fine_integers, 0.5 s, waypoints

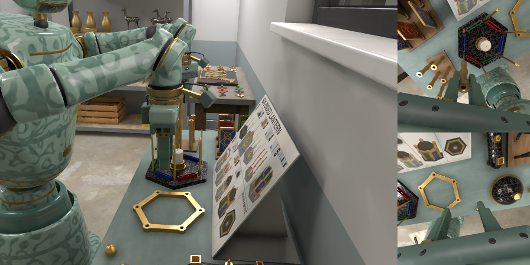R 539 -333 221, 1 0 -100, 3 -100 0, 52. L 529 80 223, 0 0 -100, -68 -73 0, 17. Base. Camera 623 -908 516, -3 92 -38, 100 4 3
53879,-33292,22149,31409,527,145,5213,52911,8008,22332,29207,-11548,-46,1735,0,0,0

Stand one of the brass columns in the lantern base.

53882,-33277,22151,31407,529,144,5213,52854,8085,14043,29286,-11557,-37,1138,17,1,1
